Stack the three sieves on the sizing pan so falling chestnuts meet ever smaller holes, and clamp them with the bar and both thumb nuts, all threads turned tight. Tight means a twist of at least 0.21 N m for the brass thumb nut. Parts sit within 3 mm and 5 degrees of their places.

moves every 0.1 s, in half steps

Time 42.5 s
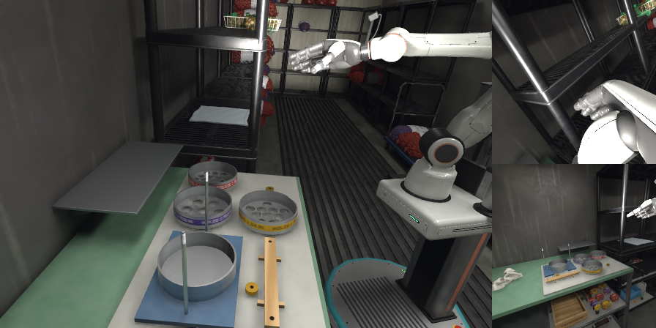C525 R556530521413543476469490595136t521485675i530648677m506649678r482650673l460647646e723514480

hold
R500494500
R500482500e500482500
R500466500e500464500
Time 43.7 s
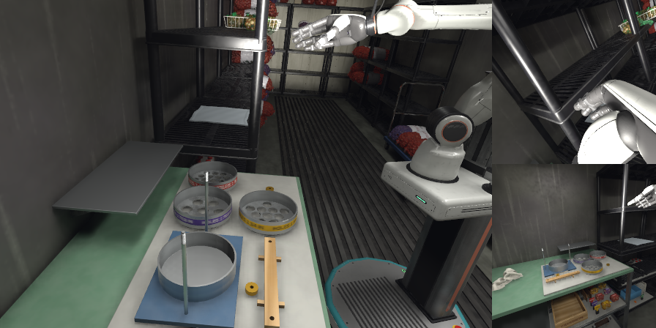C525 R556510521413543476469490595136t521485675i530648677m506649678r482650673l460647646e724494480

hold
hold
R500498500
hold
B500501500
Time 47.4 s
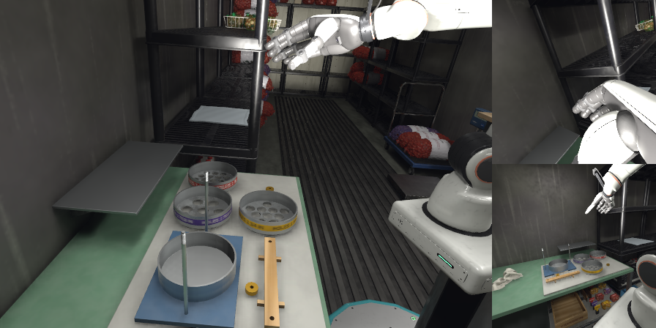C525 R528518450419556482469484594127t521494677i530640679m506643678r482644673l460644647e693490410

R482534505510502485500t500501499i500498499m500496499r500495500
R482536505512500486500t500504501i500499500m500499500r500496500l500495502
R482536505512500486500t500515502i500494501m500497500r500496500l500496502
R482538508512502486500t500503500i500496500m500495500r500496500l500502499
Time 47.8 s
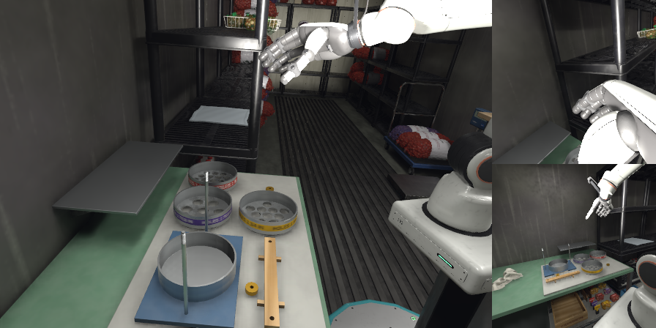C525 R524527452426566488467479592119t521499678i530638679m506640678r482638673l460639650e687488413

R481538507512502486500m500495500r500496500l500500501
R479540509512502486500t500496498i500498499m500495500r500495500l500496502
R479540509512502489500t500501499i500496500m500495500
R479542509512502489500t500503500i500495500m500495500r500495500l500496502
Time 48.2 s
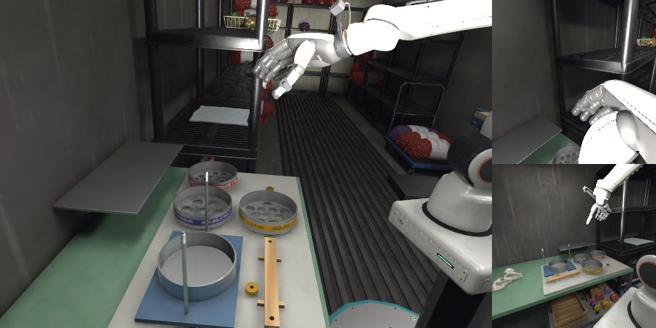C525 R520536454432574496466474591111t522500677i530632678m506633678r482632673l461635652e679485415

R479544509512502486500t500505500i500496500m500495500l500496502
R479544509512502486500t500506500m500499500r500495500l500495502
R479544509513502488500t500501500i500498500m500498500r500498500l500499500
R478546510513502488500t500504500i500495500m500495500r500495500l500497501
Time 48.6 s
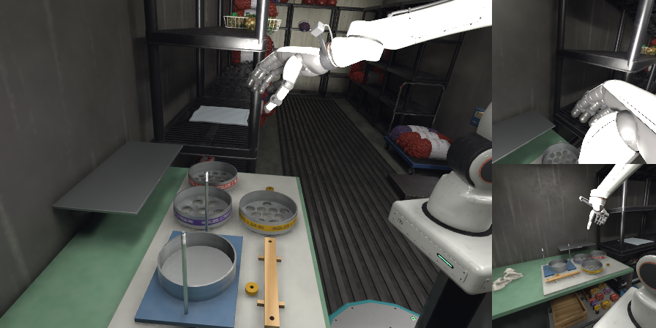C525 R516546456440580504465470588102t522505677i530628678m506629678r483627673l461630654e669483417

R478546510512502489500t500504500i500495500l500496501
R478546510514502491500i500495500m500495500r500495500l500496500
R478544510514500491500t500504500i500496500m500495500
R478544510512500489500t500504500i500495500m500495500r500495500
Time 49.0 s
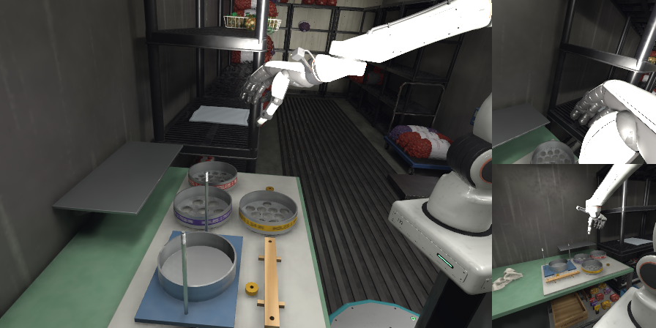C525 R511557459447584512462464585091t522509677i530622678m506622678r483622673l462619657e658482418

R480546511511502491500t500504500i500496500m500495500
R480546511512500492500t500504500i500495500m500495500r500495500l498502498
R480546511512500492500t500504500i500496500m500496500l498505498
R480546511512500492500t500505500i500495500m500495500r500495500l499508498
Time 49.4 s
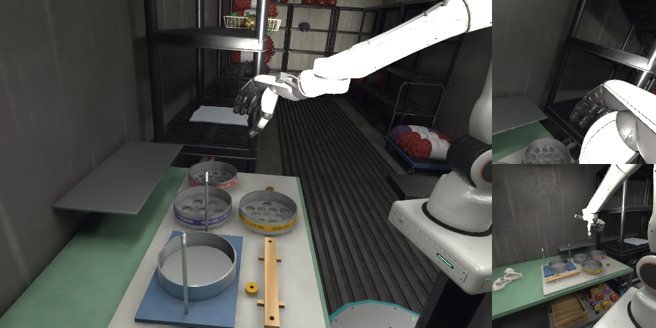C525 R506567462454587520460460582080t522515677i530616678m506616678r483617673l461621656e646483419

R480546511511500494500t500505500i500496500
R480544511511500494500t500504500i500495500m500495500r500495500
R481544513511500494500t500504500
R481546513510500495500t500504500i500495500m500495500r500495500
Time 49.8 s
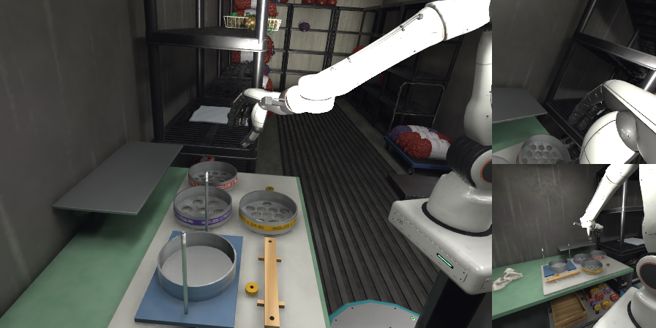C525 R502578465459587527457455579069t522520677i530610678m506610678r483611673l461628655e634485419

R481546513510500495500t500504500
R482546511510500495500t500504500i500495500m500495500r500495500
R482546511510498495500t500504500
R482546511508498497500t499504500i500495500m500495500r500495500
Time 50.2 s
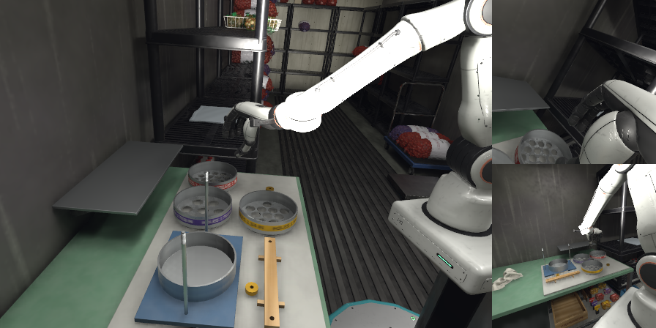C525 R497588468463587533455452575059t522525677i529605678m506605678r483606673l461628655e623489420

R484548512508498497500t499504500
R487548512508498497500t500504500i500495500m500495500r500495500
R487546512505500497500t500504500
R486548509505500497500t500504500i500495500m500495500r500495500
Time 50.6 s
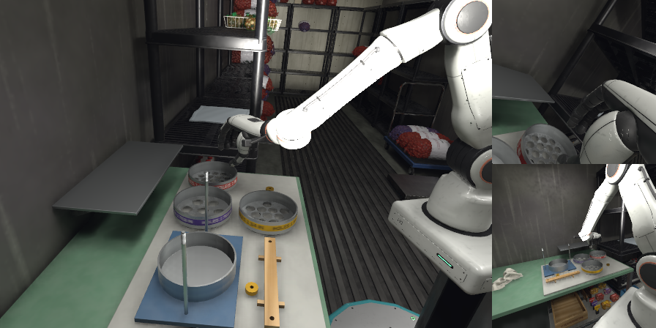C525 R494599471466586538452450572048t521530677i529599678m506599678r483600673l461628655e613493421

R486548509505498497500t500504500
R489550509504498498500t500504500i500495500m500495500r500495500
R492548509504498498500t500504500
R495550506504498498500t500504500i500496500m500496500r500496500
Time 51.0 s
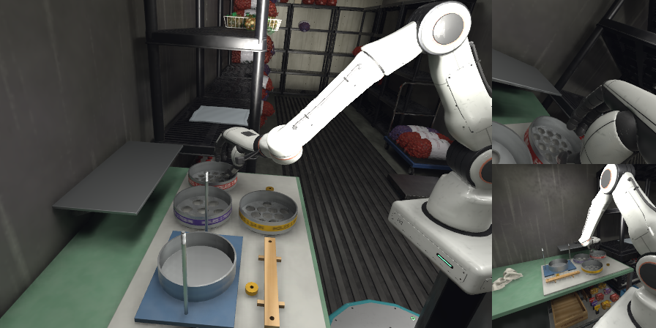C525 R491610473468586540450449570038t521534677i529594678m506594678r483595673l461628655e604499422

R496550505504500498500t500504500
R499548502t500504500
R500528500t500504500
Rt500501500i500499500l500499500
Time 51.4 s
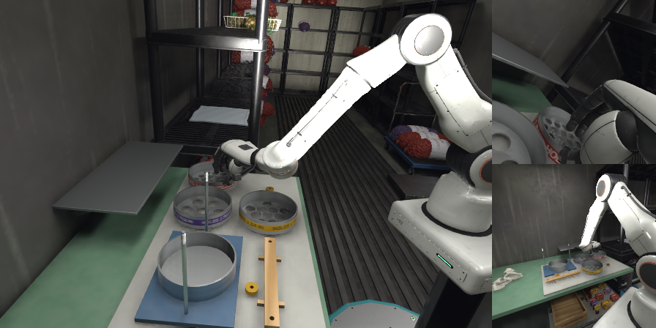C525 R490620474469585542450448569031t522539677i529592678m506592678r483592673l461628655e598504422

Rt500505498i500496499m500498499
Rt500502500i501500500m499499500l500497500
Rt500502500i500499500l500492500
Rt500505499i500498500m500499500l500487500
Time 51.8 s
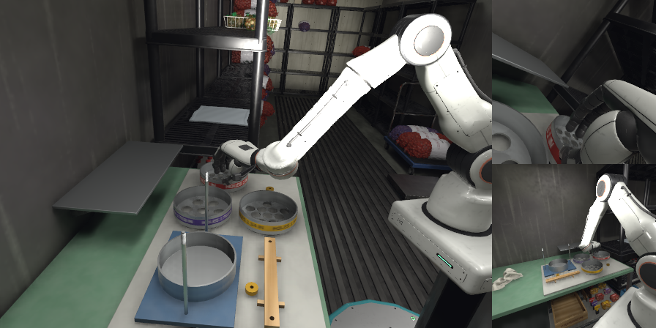C525 R490620474469585542450448569027t522542676i530590678m505591678r483592673l461623655e598504422

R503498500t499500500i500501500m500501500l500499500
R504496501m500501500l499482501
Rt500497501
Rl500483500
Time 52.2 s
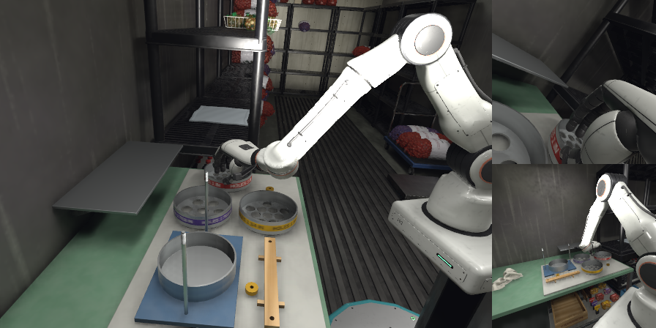C525 R490620474469585542450448569027t521543676i530591678m505591678r483592673l460603656e598504422

Rl501491499
hold
R506496502501506498500
R513494503501520498500
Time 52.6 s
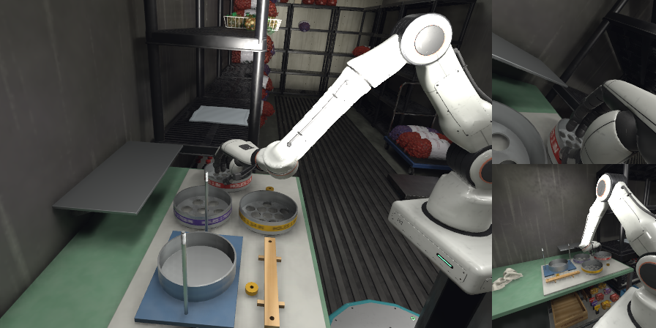C525 R491619474470585543451448570028t521542677i530591678m505591678r483592673l461595655e598504422

R520494504500530500500
R522494506500534500500
R520502507500532500500
R517514504500528500500
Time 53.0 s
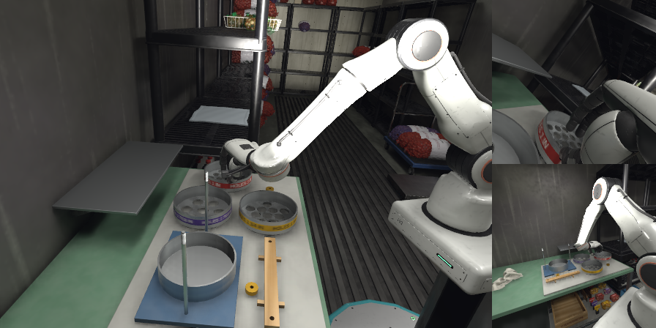C525 R495619476480585548468448579028t522542677i530591678m505591678r483592673l461595655e595507419

R513528503500520500500
R507540501
R503544500500502500500
R503544500
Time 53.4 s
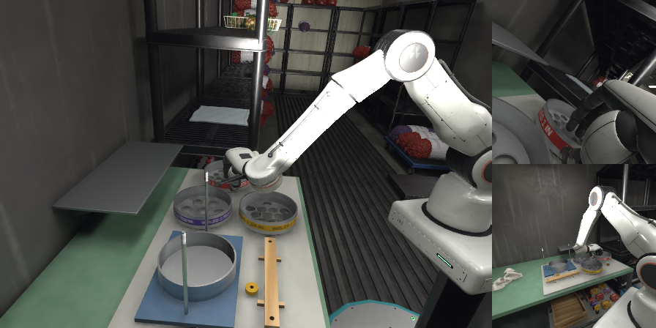C525 R497627476485586549476448582028t522542677i530591678m505591678r483592673l461595655e589513418

R503532500
R502514501500500500500
hold
hold
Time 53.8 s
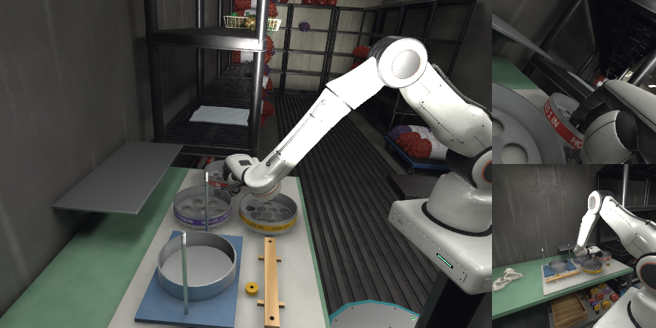C525 R497632476485586549476448582028t522542677i530591678m505591678r483592673l461595655e587516418

Rt500504500i500496500m500495500r500495500l500495500
hold
Rt500504500i500496500m500495500r500495500l500495500
Rt500504500i500496500m500495500r500495500l500501500
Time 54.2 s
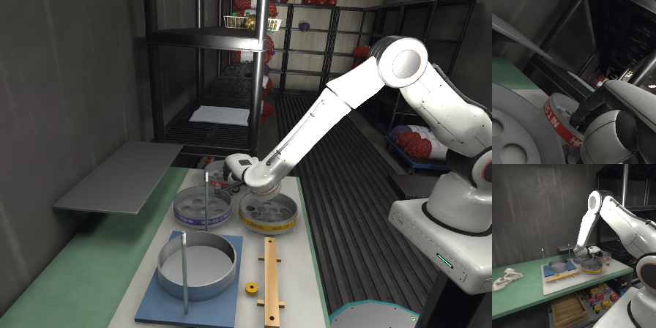C525 R497632476485586549475448582019t522546677i530587678m505586678r483587673l461591655e587516418

Rt500504500i500496500m500495500r500495500l500501500
Rt500504500i500495500m500495500r499500500
Rt499504500i500495500m500495500
Rt499504500i500499500m500495500r500501499
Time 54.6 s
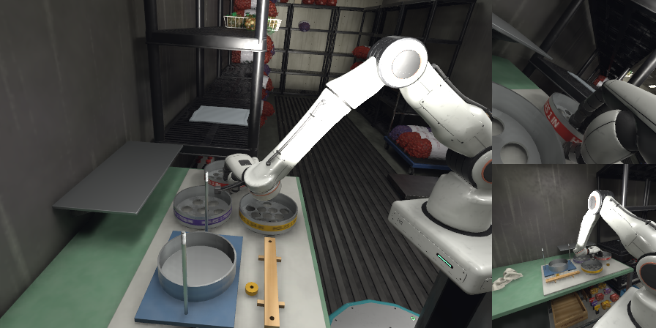C525 R497632476485586549476448582008t521551677i530582678m505579678r482587673l461592655e587516418

Rt500504500i500501500m500495500
Rt500504500m500499500
Rt500504500
Rt500503499i500497499m500497499l500499500
Rt501512495i499492497m501493497r500499500
Rt502520492i499487496m501491496r500497499l500497499
R501488498t502522491i499487496m501491496
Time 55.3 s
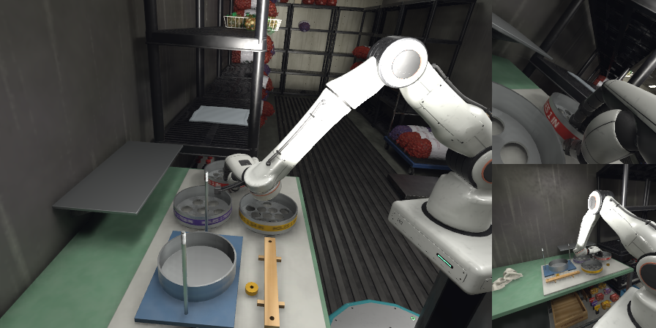C525 R497632476485586549475448582001t522557676i530581678m506577678r482587672l461592655e587516418

R501468498
R501452498
R502448501
R503458500
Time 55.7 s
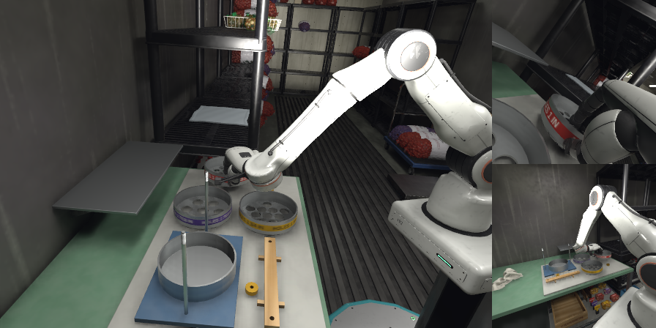C525 R497624476485586549475449582001t522557675i529582678m506577679r482586672l461590654e591511418

hold
hold
hold
R502496501503500500500
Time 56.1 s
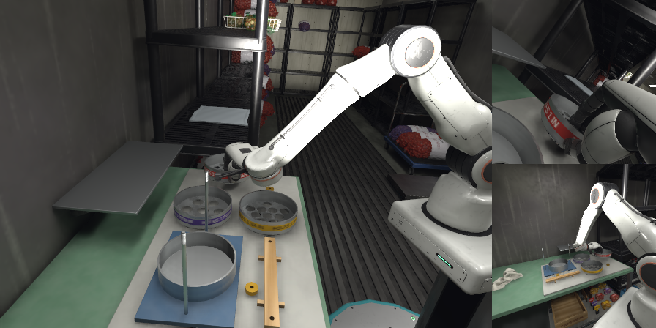C525 R497622476485586549475449583001t522557675i529582678m506577679r482586672l461590654e592510418

hold
hold
R509470489504494501500
R518446476504488501500
R534436455504482501500t501520492
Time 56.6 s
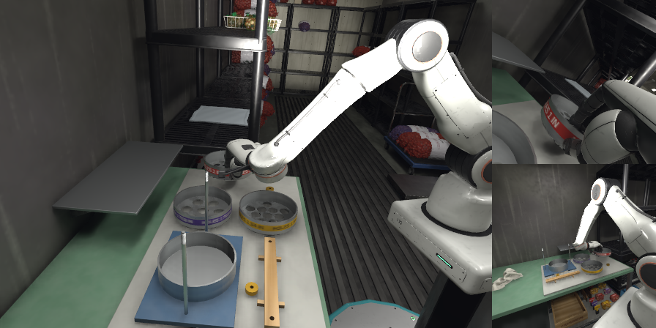C525 R498616474483586549472448581000t522557675i529582678m506577679r482586672l461590654e596506418

R547448434504478501500
R555458418506476502500
R559470414504476501500
R558480412504478501500
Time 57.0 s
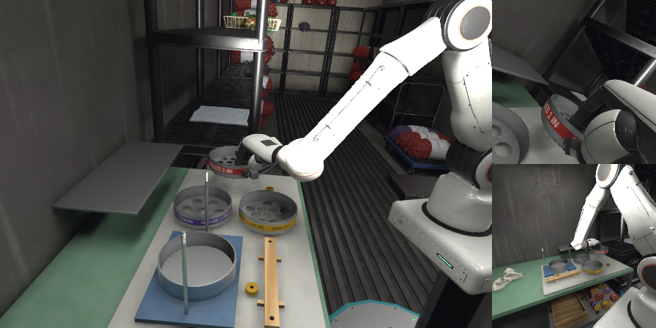C525 R509608457473584547459446573001t522557675i529582678m506577679r482586672l461590654e612494413

R555484410503478500500
R555486407503478500500
R553488408503480500500
R549492407500480500500t500519493
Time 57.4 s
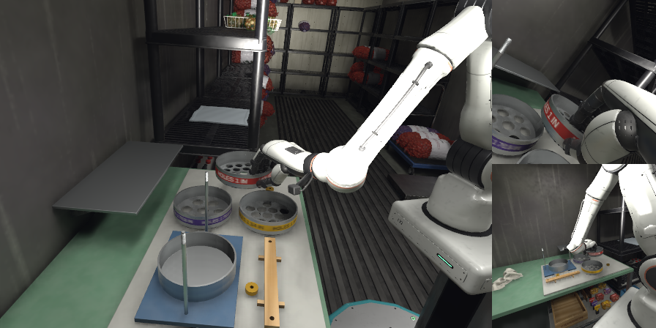C525 R520605437465583544448444564001t522557675i529582678m506577678r482586672l461590654e624489409

R544494403500480500500
R540494402501480498500
R534496403501480498500
R529496400498480499500
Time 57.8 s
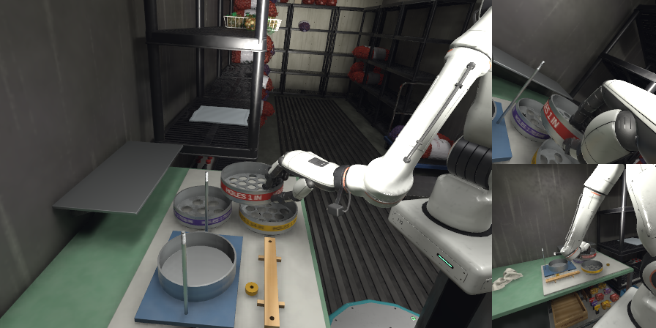C525 R528604415459583538439444555001t522557675i529582678m506577679r482586672l461590654e632486405

R521498396498480499500
R510498394498480496500
R500498397498480496500
R483500401498478499500
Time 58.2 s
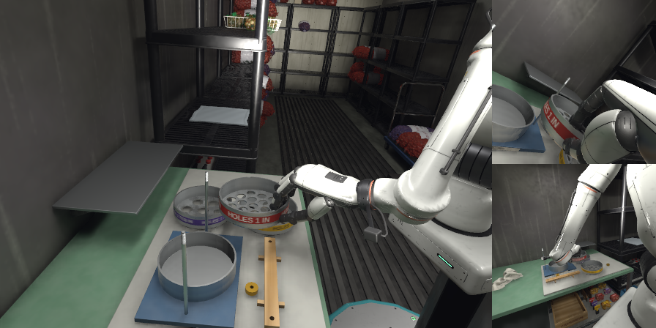C525 R531604392455584531430445546001t522557675i529581678m506577679r482586672l461590654e635487401

R467504404498476499500
R444506422500474500500
R425508440500474503500
R411516462500474503500
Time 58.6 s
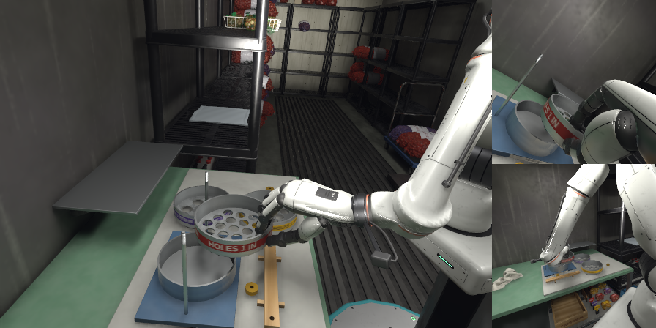C525 R519606374451584523422446533001t522557675i529581678m506577679r482586672l461590654e629490395

R411524481500474506500
R432532493499478507500
R459534501499484507500
R482522503500490506500
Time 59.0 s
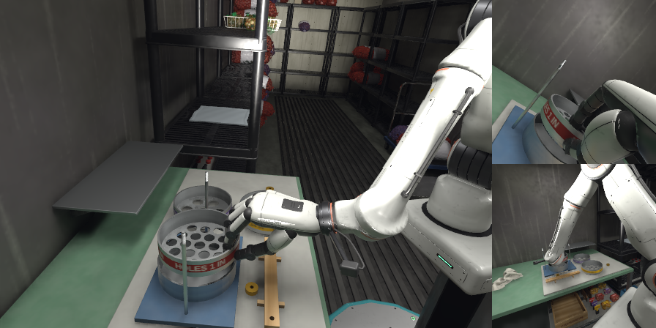C525 R504613371447583515419445520001t522557675i529581678m506577679r482586672l461590654e618495393

hold
hold
R500496503499502504500t499519493i500488495m500491495r501497499
hold
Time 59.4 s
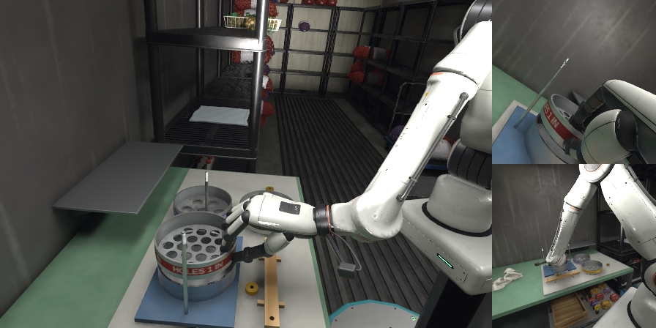C525 R503614371446583514419444519001t522557675i530581678m506577678r482586672l461590654e617496393

hold
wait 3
R502496504
hold
hold
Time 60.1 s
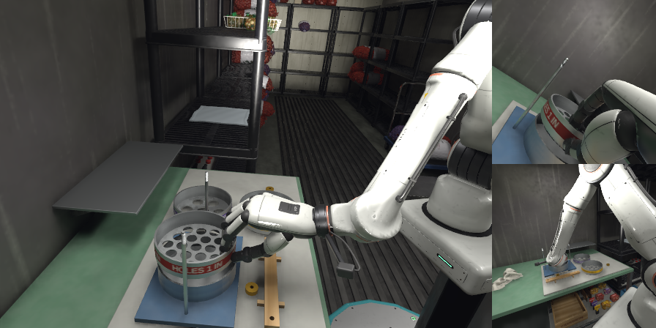C525 R503614371446583514420444519001t522557676i530581678m505576678r483585672l461590654e617496393

hold
R504506501502500507500
R507514501502500510500
R507518501
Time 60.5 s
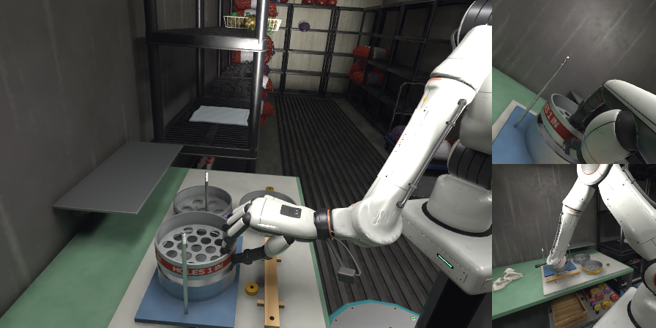C525 R503616371443581515421441519001t522557676i530581678m505576678r483585672l461590654e615497391

R504512501
R504508501
R504504501
R504502501500500500500
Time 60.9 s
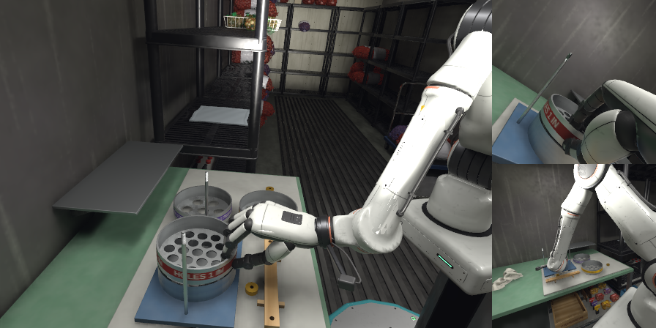C525 R504618371443581515422441519001t522557676i530581677m505576678r483585672l461590654e613499390

R502502501500500497500
R500498503498500496500
R499498504497500495500t499514495i499491497m501493496r500499500
R500498503t499505499i500497499m500498499
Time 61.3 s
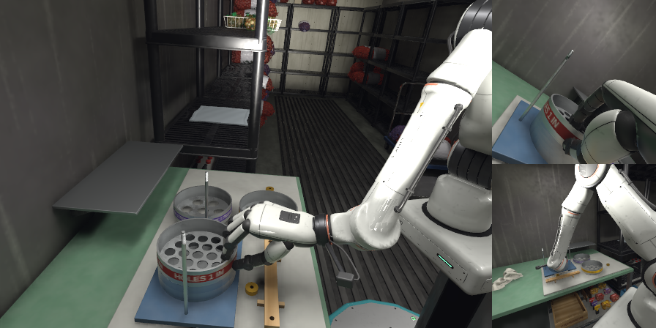C525 R504619371446583513419445520001t522557675i530581678m505577678r483586672l461590654e614498391

Rt500499500i500501500m500501500r500501500
Rt500499500i500501500m500501500r500501500l500502500
Rt500498500i500501500m500501500r500502500l500503500
Rt500498500i500502500m500502500r500503500l500503500
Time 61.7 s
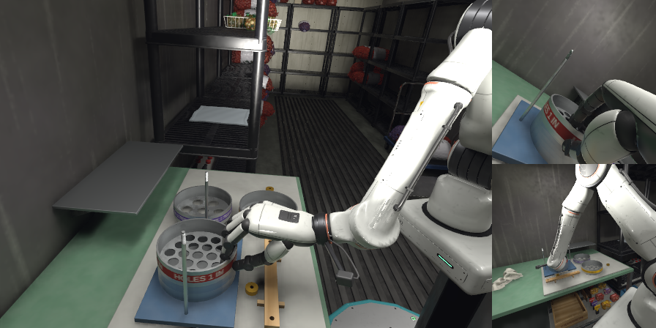C525 R504619371446583513419445520005t522555676i530584678m505579679r483587672l461592654e614498391

Rt500494500i500505500m500507500r500506500l500506500
Rt500489500i500509500m500511499r500507500l500507500
Ri500506500m500508499r500504500l500504500
Rt500495501i500501500r499500500l500500501
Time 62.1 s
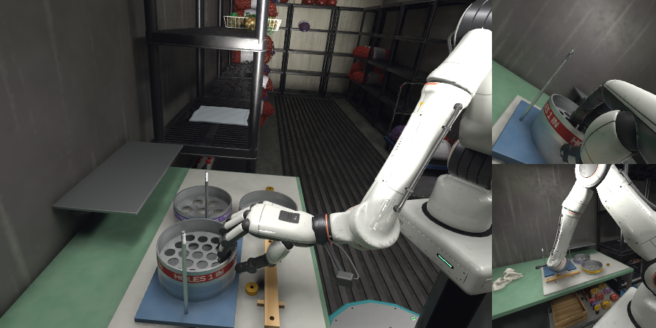C525 R504619371446583513419445520023t522545676i530591678m505589678r483594672l461598654e614498391

Ri500498500r499497500l500497501
Ri500498500r500496500l500496500
Rl500496500
hold
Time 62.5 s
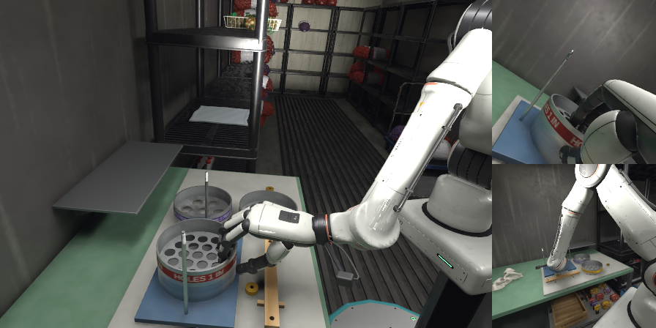C525 R504619371446583513419445520024t522544677i530589678m505589678r482590672l461594655e614498391

hold
R502470501
R502442504
R506438508500504500500
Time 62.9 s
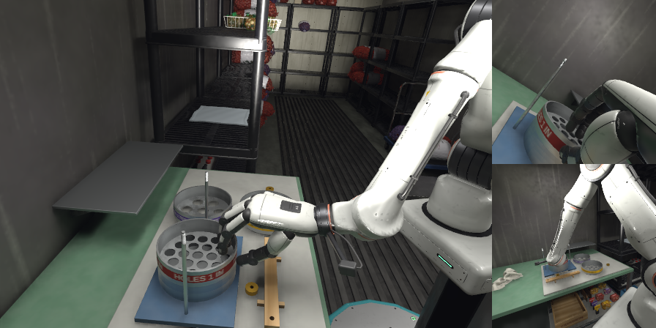C525 R504611371446583514419444520024t522544677i530589678m505589678r483590672l461593655e617495393

R510452516500508497500t500499500
R521464540500514497500
R536472566500520497500i500501500m500501500r500501500
R548482585498526496500
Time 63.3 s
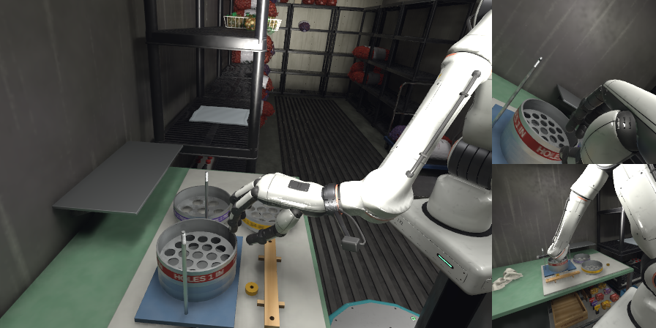C525 R510605382450584519421446530025t522543677i530590678m505590678r483590672l461593655e625490398

R554490590498528496500
R559500591498530496500
R563506589498534496500t500499500r500501500l500501500
R563514586498536496500
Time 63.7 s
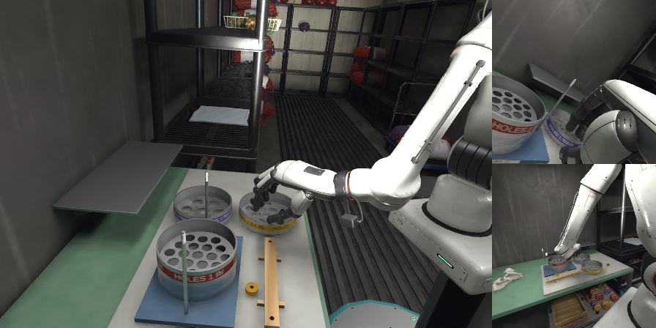C525 R523605402457586528429449549026t521543677i530590678m505590678r483591672l461594655e632487404

R562522584498536496500i500501500m501501500
R561532582498536496500l500501500
R556540576497536495500m500501500
R544546557497530495500
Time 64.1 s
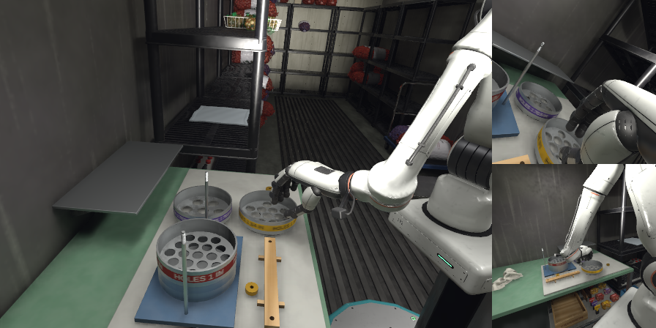C525 R536613418468588534443453567027t521542677i530591678m506591678r483592672l461595655e632487405

R528546535500522494500
R514530517
hold
hold
hold
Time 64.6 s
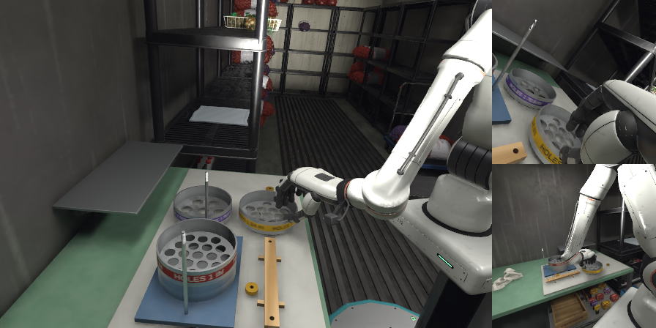C525 R539618421472589537447454571027t521542677i530591678m505591678r483592672l461595655e626489402

hold
hold
R500518500
R500538500
R500546500
